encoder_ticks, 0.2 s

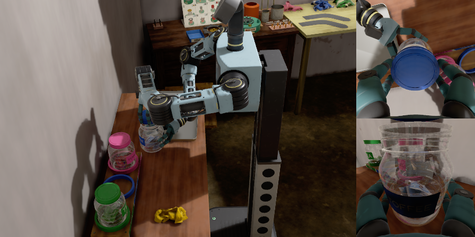R joints 51 38 -120 103 -66 -58 -143, 425 -30 90, 80 57 -18, 58 -82 0, 109, tips 19 -62 131, 19 63 131, -19 62 132, -19 -61 132. L joints 83 13 -90 90 -97 89 153, 439 -20 222, 0 0 -100, 25 97 0, 83, tips 19 49 131, 19 -50 132, -19 -52 131, -19 49 131. Torso joints 877. Base. Camera 204 1459 1272, 6 -81 -59, -100 -3 -6
2626,2482,682,3219,1302,1386,420,109,19,-62,131,19,63,131,-19,62,132,-19,-61,132,2993,2195,1029,3076,943,3061,3786,83,19,49,131,19,-50,132,-19,-52,131,-19,49,131,877,0,0,2048

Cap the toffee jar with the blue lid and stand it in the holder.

2626,2482,682,3219,1302,1386,420,95,19,-37,135,19,24,135,-19,22,134,-19,-25,135,2979,2197,1021,3074,933,3045,3783,68,18,25,130,21,-14,129,-17,-14,128,-17,15,127,877,0,0,2048
